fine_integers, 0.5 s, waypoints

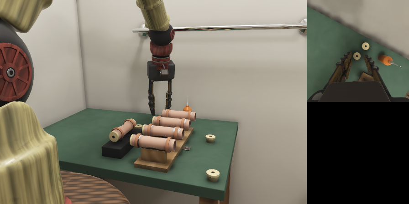R 720 -236 60, 21 2 -98, 12 -99 1, 44. Camera -233 -183 336, 97 -3 -26, -4 -100 -2
72025,-23558,5968,-31107,-1906,-3303,4368

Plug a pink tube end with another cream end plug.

72147,-23145,3757,-31008,-2019,-3358,4370
